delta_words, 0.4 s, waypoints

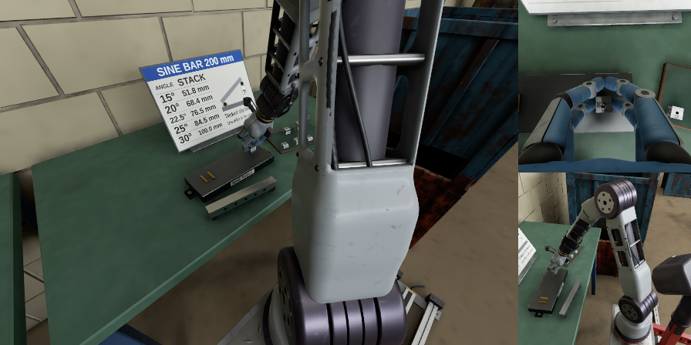R -36 400 613, -34 86 39, 74 -1 67, 0, tips 18 -6 146, 18 7 146, -18 17 147, -18 -19 147. Camera 480, 0 67 75, 100 0 0

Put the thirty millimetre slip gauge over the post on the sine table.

R down 18 near 1 tipaway 0t500503499i500497498m500494498r500506498
